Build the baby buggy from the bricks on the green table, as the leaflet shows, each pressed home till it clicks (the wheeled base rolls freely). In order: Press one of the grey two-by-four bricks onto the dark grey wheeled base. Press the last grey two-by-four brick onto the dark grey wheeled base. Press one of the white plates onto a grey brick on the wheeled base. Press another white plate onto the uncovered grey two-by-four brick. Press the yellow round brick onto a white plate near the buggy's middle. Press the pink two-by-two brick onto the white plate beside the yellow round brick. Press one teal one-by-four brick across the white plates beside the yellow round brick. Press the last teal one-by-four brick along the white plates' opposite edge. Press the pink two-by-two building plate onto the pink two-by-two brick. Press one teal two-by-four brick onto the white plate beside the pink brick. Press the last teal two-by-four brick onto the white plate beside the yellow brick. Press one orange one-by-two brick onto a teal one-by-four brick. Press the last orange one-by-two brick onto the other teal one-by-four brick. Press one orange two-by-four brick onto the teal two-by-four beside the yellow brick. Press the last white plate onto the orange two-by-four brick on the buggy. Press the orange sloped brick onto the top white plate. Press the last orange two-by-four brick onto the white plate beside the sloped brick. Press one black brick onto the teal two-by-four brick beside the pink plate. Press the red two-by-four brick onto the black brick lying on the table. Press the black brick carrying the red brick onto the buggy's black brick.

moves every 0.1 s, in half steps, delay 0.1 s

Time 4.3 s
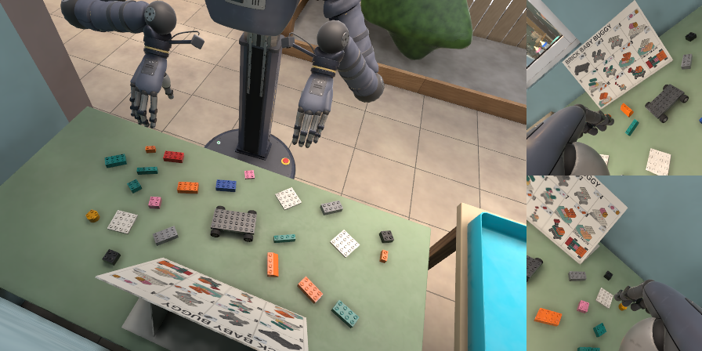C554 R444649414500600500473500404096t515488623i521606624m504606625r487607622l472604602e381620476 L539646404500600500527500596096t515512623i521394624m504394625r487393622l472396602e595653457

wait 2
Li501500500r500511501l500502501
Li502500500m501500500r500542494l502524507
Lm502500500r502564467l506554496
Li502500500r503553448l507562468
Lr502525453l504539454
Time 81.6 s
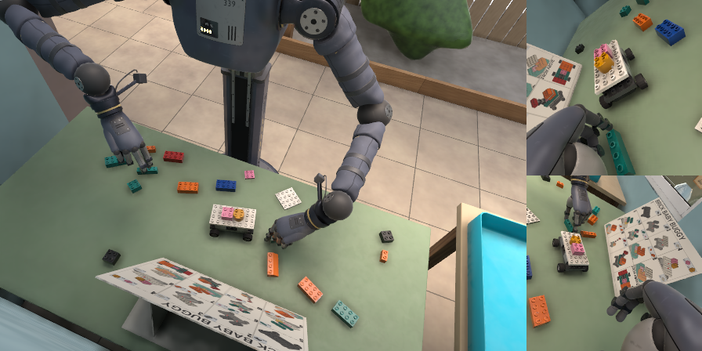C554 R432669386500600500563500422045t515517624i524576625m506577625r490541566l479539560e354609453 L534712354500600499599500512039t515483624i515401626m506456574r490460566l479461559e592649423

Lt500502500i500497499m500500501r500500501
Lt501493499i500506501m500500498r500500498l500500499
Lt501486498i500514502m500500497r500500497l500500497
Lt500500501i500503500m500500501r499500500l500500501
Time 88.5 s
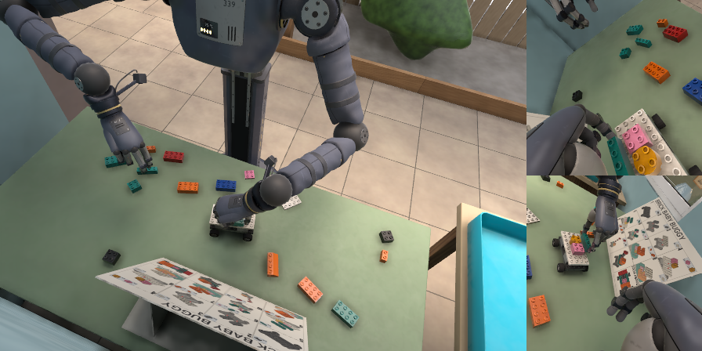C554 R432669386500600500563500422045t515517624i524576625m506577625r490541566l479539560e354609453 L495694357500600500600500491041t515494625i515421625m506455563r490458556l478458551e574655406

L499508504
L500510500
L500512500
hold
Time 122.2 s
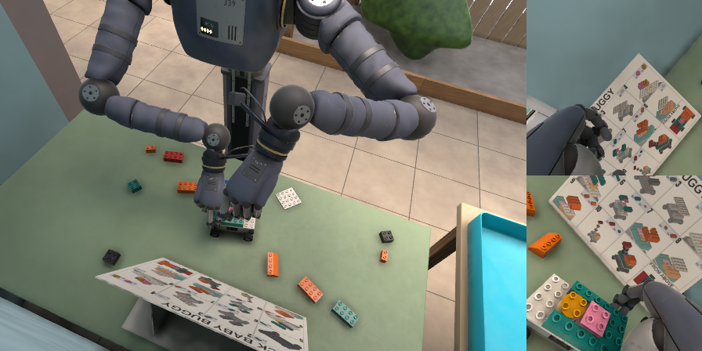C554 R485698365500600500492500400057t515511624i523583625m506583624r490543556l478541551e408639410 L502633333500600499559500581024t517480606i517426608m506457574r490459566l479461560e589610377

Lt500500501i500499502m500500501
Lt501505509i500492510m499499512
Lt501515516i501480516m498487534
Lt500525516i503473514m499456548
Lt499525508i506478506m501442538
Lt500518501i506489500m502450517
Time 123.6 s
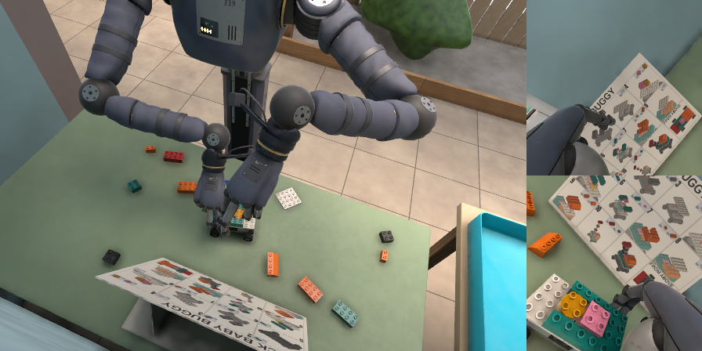C554 R484698366500600500491500400057t515511624i523583625m506583625r490543556l478541551e408639410 L503635332500600500556500583096t515512623i523397625m507395625r490459566l479461560e590610378

R500494502t500498500i500502500m500502500 L561558476500464500500t500496501i500499499m500504500
R500488502t499497500i500503500m500503500 L565562476500462500500
R500480500t500497500i500504500m500504500 L565562476498462500500i501496498
R500474498t500489500i500510500m500510500r500500503l500499501e496484490 L563562474498462500500t500497500i501493498m500501500e522504525
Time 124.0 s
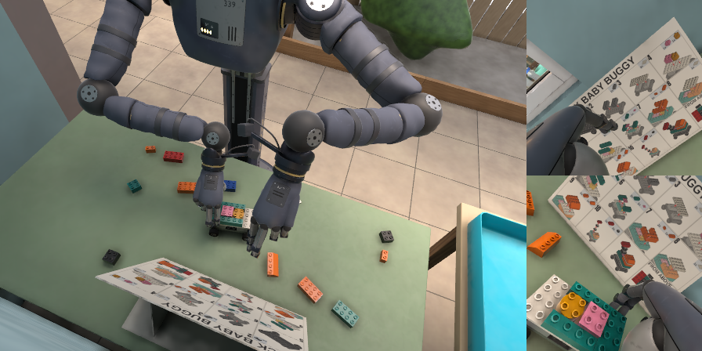C554 R484697366499600501492501400063t515508624i524586625m506586625r490543556l478541551e408638410 L516646327500600501535499594088t515506625i523405627m507401625r490459566l479461560e596612384

R498468500t500493500i500507500m500508500r500499504l501498505 L564562472500462500500t500489501i500496499m500505500r500500499l500500498e515504520
R488460504500494500500t500496500i500503500m500503500r500498507l500499504 L564562472500460498500t500500499i500496498m499500500r500501500l500501500e511508517
R477456510500486500500r500499504l500499503 L565564474500460498500t500503499m500499500
R454454517500476500500t500501500r500501503l500500502 L563562476500462500500t500506499r500500501l501500501
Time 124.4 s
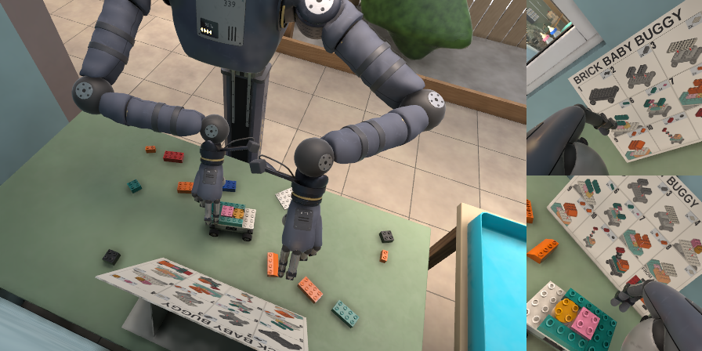C554 R483690366499600501493501400079t515500624i524594625m506594625r490541560l478540555e406635408 L530660321500600500506500600080t515499625i523403627m506404625r490460565l478461559e600614389

R433458527500470500500r500500502 L563562476500462500500
R420462531500466500500t500501500r500500502l501500502e394450535 L563560474500462498500i501496498
R416468533500466500500e394444545 L561562474500462498500
R416472533500466500500r500500502l500500502e398446559 L563562474500462500500i500497498
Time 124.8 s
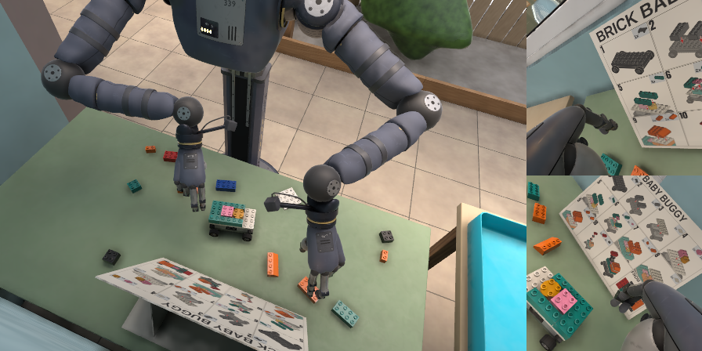C554 R470681371499600500514500401077t515501624i524593625m506592625r490541564l478540557e388627413 L543673315500600501478499597087t515505624i523404627m506402625r490460566l479461560e600617391

R416474534502466500500e403442568 L565562474498462500500i500497498
R416474534502466500500r500499501e411436575 L565562474498460498500i500497498
R416474532500466498500e420434584 L565562474500460498500i501496498
R416476532500466498500l501499501e429432588 L563562474500462500500i501496498
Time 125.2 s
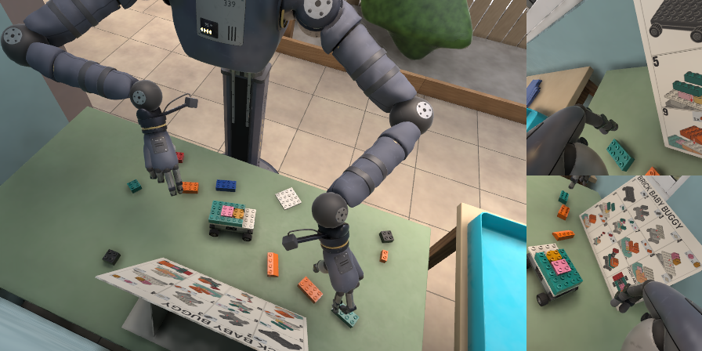C554 R455676377499600500535500406077t515501624i524593625m506592625r490541566l478540559e367614427 L556685310500600500454500589086t515505624i523405627m506402625r490460566l479461560e597622391

R418476531502466500500 L561560474500464500500i500496498
R431478527502472500500 L551550480500468498500i500496498
R451484520500480500500 L538536484498476498500i500496498
R473492510500488500500 L521520491498488500500i501496498
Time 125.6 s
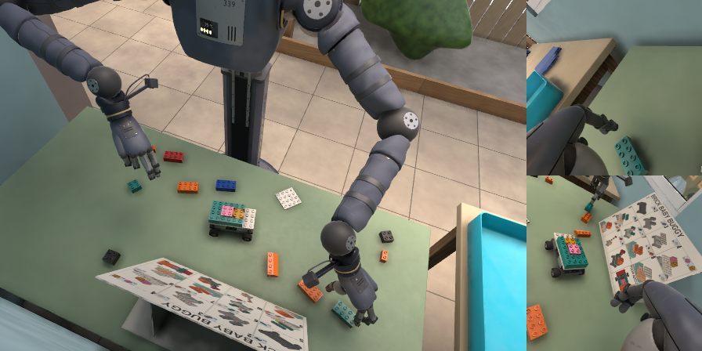C554 R436670385500600500559500419076t515501624i524593625m506592625r490540566l479539560e354600445 L570699304500600501429499571086t515505624i523406628m506402625r490460566l479461560e591628389

L508506497500496500500i501496498
L502500500i500496498
R500502500 Li500496498
Li500496498
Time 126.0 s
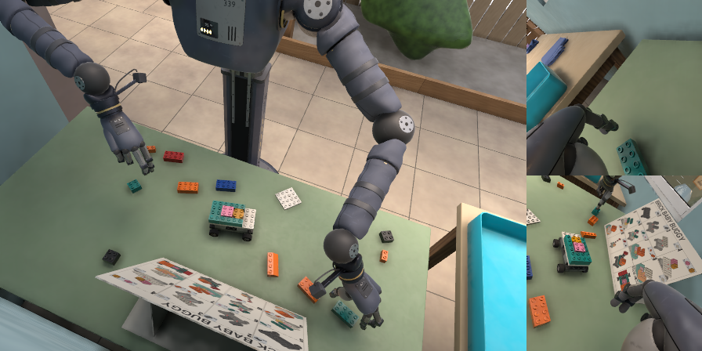C554 R432668386500600500563500423076t515501624i524593625m506592625r490540566l479539560e353598448 L573702303500600500425500567086t515505624i524406628m506402625r490460566l479461560e590629389

Li500496498
Li501496498
L500498500i501496498
Li501495498
Li500495498
Li500495498
Li500496498
L500510500t500494500i500495498m500505500
L500530498i500495498
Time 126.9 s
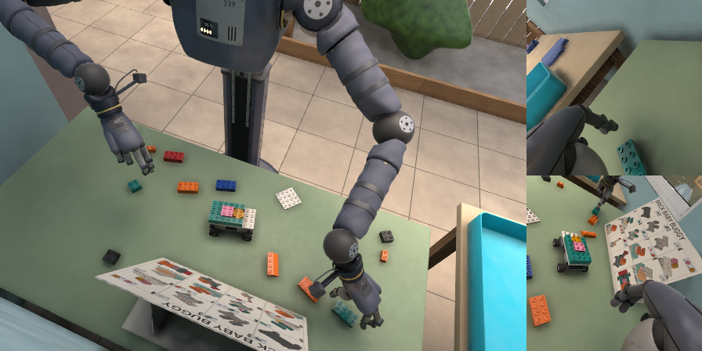C554 R432669386500600500563500422076t515501624i524593625m506592625r490540566l479539560e353598449 L573702303500600500425500567086t515505624i523406628m506402625r490460566l479461560e590629389

L500542498t500494500i500495498m500505500
L500544500t500495500i501495498m500505500
L500534500498500498500t500494500i501495498m500505500
L500520502i501491497m500505500
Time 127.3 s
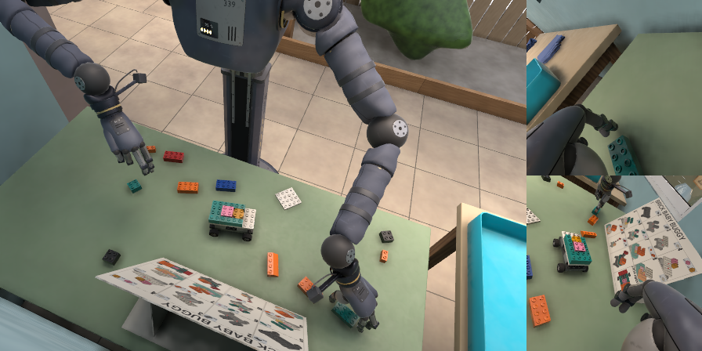C554 R432669386500600500563500422076t515501624i524593625m506592625r490540566l479539560e353598449 L573709302500600500425500567076t515498624i523405627m506408625r490460566l479461560e587632388

L502508502t500495500m500505500
Lt500495500m500505500
Lt500495500m500505500
Lt500496500m500505500
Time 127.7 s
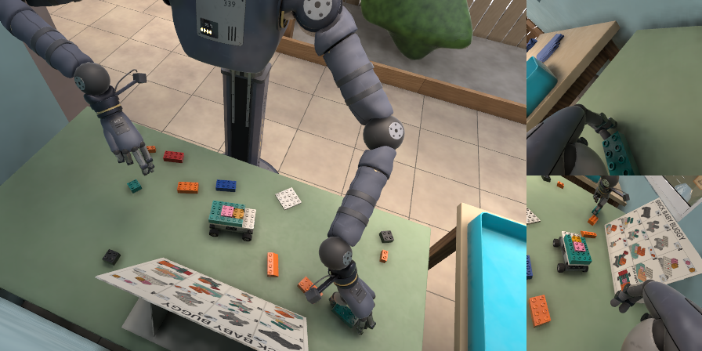C554 R432669386500600500563500422076t515501624i524593625m506592625r490540566l479539560e353598449 L573712303501600499425501567069t515492624i524401626m506414625r490460566l479461560e585634388

Li500497499m500502500
Lt500488499i500501500m500505499r500500497l500500498
Lt501480498i499505501m500509498
Lt501480498i500505501m500510498r500500497l501500497
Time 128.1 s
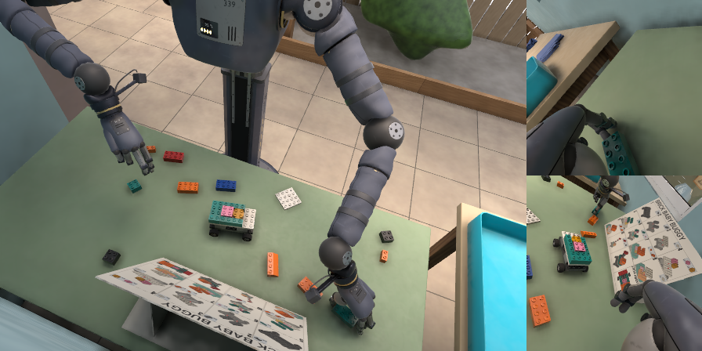C554 R432669386500600500563500422076t515501624i524593625m506592625r490540566l479539560e353598448 L573712303501600499425501567067t516490624i524402627m506415625r490460566l479461559e585634388

Lt500482498i500503501m500514498r500500497l501500497
Li500501500m500516498r500500497
Lr500500497l500500498
Lr500500497l500500498
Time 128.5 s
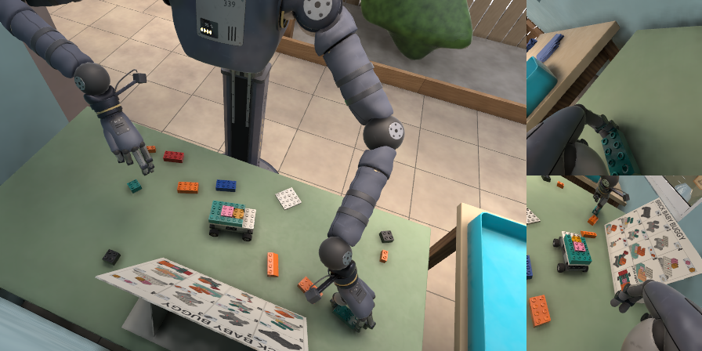C554 R432669386500600500563500422076t515501624i524593625m506592625r490540566l479539560e353598449 L573712303501600499425501567060t516486624i523409628m506413625r490460562l479461556e586634388

hold
Lt499492499m500508499r500500499
Lt500499500m500501500r500500501l500500501
Lt500501500i500498500m500499500
Lt500503500i500497500m500497500
Lt500504500i500497500m500496500r500500501
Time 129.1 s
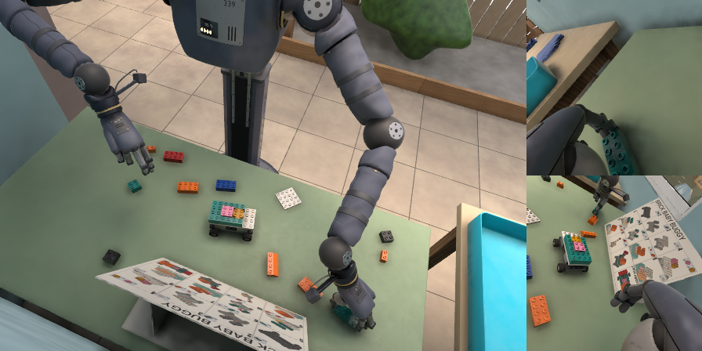C554 R432669386500600500563500422076t515501624i524593625m506592625r490540566l479539560e353598449 L573712303501600499425501567062t516488624i523409628m506412625r490460560l479461555e586634388

hold
Lt500507500i500498499m500497500r500500502l501500501
Lt499509500i500496499m500498500l500500502
Li501496499r500499503l500500503
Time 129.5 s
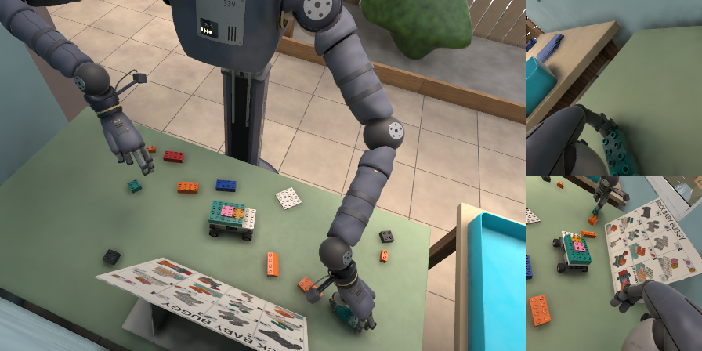C554 R432669386500600500563500422076t515501624i524593625m506592625r490540566l479539560e353598449 L573712303501600499425501567069t516491624i523406628m506408625r490460561l479461555e586634388

Li501498499r500499503
Li501501499r500500502
Li500503499r500500502l500500502
L498494500i500503499
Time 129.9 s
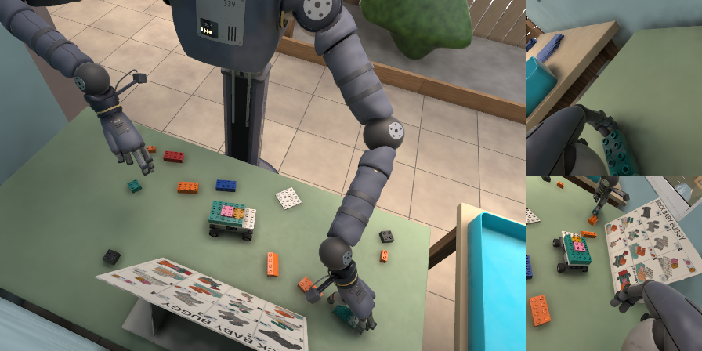C554 R432669386500600500563500422076t515501624i524593625m506592625r490540566l479539560e353598449 L573712303501600499425501567079t515499624i524404626m506407625r490459564l478461558e586634388

L498482500
L500466500e516480498
L502448500
L502452500
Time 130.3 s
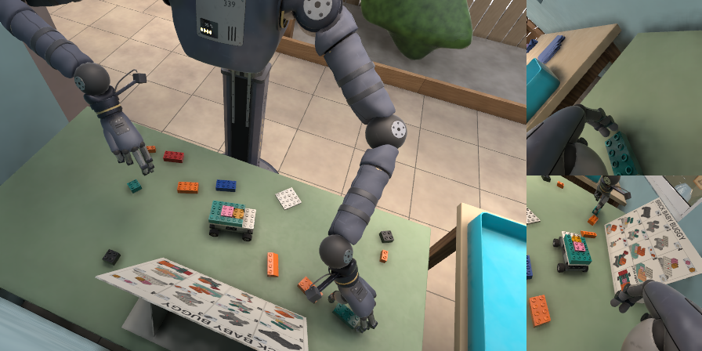C554 R432669386500600500563500422076t515501624i524593625m506592625r490540566l479539560e353598449 L573708303501600499425501567078t515499624i524407625m506407625r490459566l478461560e587632388

L500474500
hold
hold
hold
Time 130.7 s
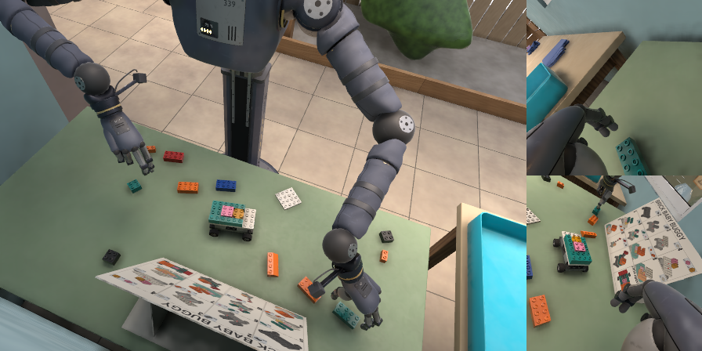C554 R432669386500600500563500422076t515501624i524593625m506592625r490540566l479539560e353598448 L573702303501600499425501567078t515499624i524407625m506407625r490459566l478461560e590629388

Lt500505500i500495500m500495500
L500498500
L500498500502500502500
hold
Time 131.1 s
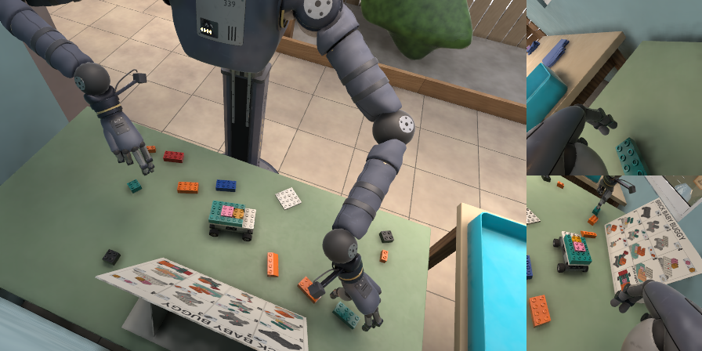C554 R432669386500600500563500422076t515501624i524593625m506592625r490540566l479539560e353598448 L573702303500600500426501567086t515504624i524402625m506403626r490459566l478461560e590629388

L500500502500500500500
hold
hold
hold
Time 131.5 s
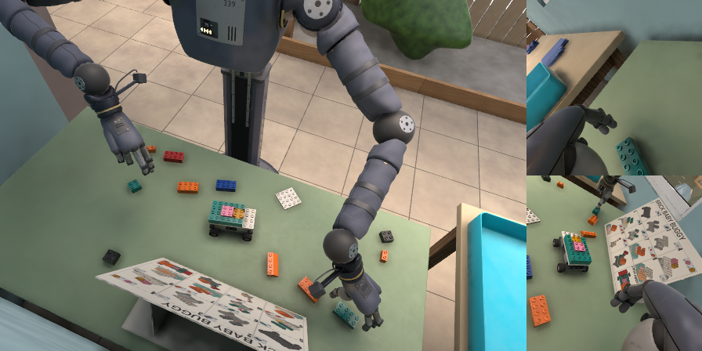C554 R432669386500600500563500422076t515501624i524593625m506592625r490540566l479539560e353598448 L573702303500600500426500567087t515505624i524402625m506402625r490459566l478461560e590629388

L503520495500498500500t500495500i500505500m500505500
L505538493500494500500
L503546495t500495500i500505500
L502540498t500496500i500505500m500505500
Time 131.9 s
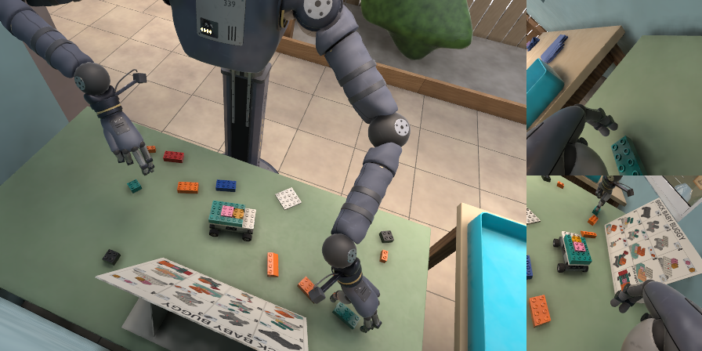C554 R432669386500600500563500422076t515501624i524593625m506592625r490540566l479539560e353598448 L573706302500600500424500565080t515501625i524406625m506406625r490459566l478461560e588631388

L500526500t500495500i500505500m500505500
L500512500i500505500m500505500
Lt500496500i500505500m500505500
Lt500496500i500505500m500505500
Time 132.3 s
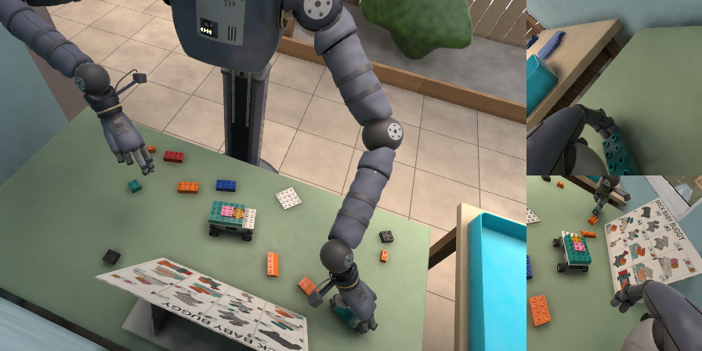C554 R432669386500600500563500422076t515501624i524593625m506592625r490540566l479539560e353598448 L574712302500600500424500565069t515496624i524411625m506411625r490459566l478461560e584633387

Lt500496500i500505500m500505500
Lt500496500i500505500m500505500
Lt500501500i500505500m500505500
Lt500496500i500501500m500502500
